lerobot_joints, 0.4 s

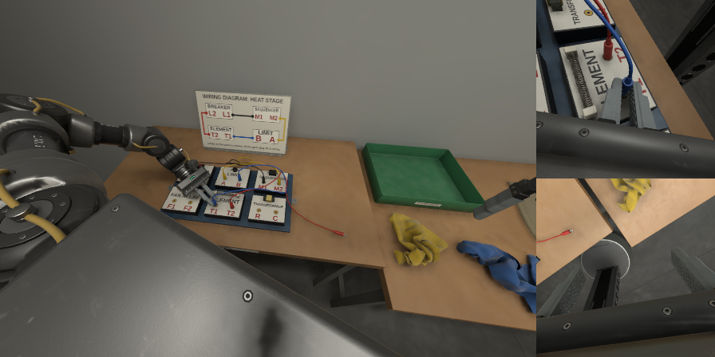R joints -40 139 56 122 -73 31 165, 436 -304 339, 0 0 -100, 0 -100 0, 110. L joints 83 79 -123 104 -37 43 -163, 316 375 67, -14 -81 -57, -99 17 0, 12. Torso joints 803. Base. Head 28 53. Camera 116 35 641, 54 29 -79, 47 -88 0
{"right_j1.pos": -40.3, "right_j2.pos": 138.7, "right_j3.pos": 56.3, "right_j4.pos": 122.0, "right_j5.pos": -72.8, "right_j6.pos": 31.2, "right_j7.pos": 164.5, "right_grip.pos": 100, "left_j1.pos": 82.9, "left_j2.pos": 79.0, "left_j3.pos": -123.2, "left_j4.pos": 104.4, "left_j5.pos": -37.2, "left_j6.pos": 43.2, "left_j7.pos": -163.3, "left_grip.pos": 10, "t1.pos": 802.7, "forward.pos": 0.0, "left.pos": 0.0, "turn_left.pos": 0.0, "pan.pos": 28.0, "tilt.pos": 52.6}

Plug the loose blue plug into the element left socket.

{"right_j1.pos": -40.4, "right_j2.pos": 138.9, "right_j3.pos": 56.3, "right_j4.pos": 121.7, "right_j5.pos": -72.8, "right_j6.pos": 31.3, "right_j7.pos": 164.4, "right_grip.pos": 100, "left_j1.pos": 81.7, "left_j2.pos": 78.3, "left_j3.pos": -123.5, "left_j4.pos": 103.3, "left_j5.pos": -36.0, "left_j6.pos": 43.2, "left_j7.pos": -163.8, "left_grip.pos": 0, "t1.pos": 802.4, "forward.pos": 0.0, "left.pos": 0.0, "turn_left.pos": 0.0, "pan.pos": 27.9, "tilt.pos": 52.6}
